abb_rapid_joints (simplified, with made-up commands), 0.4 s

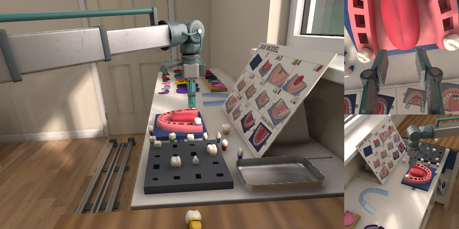R joints 53 92 169 168 -1 -93 45, 520 -640 96, -3 0 -100, 99 -14 -3, 37. Torso joints 610. Base. Camera -227 -573 338, 93 1 -36, -1 -100 -6
MoveAbsJ [53.3,91.7,169.4,168.0,-1.5,-92.6,44.7], v10, fine, tool0;
g_MoveTo 37.4;
Set_torso [609.6];
Set_base [0.0,0.0,0.0];

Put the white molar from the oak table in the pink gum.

MoveAbsJ [59.9,92.1,131.7,130.3,-4.8,-94.5,60.6], v400, fine, tool0;
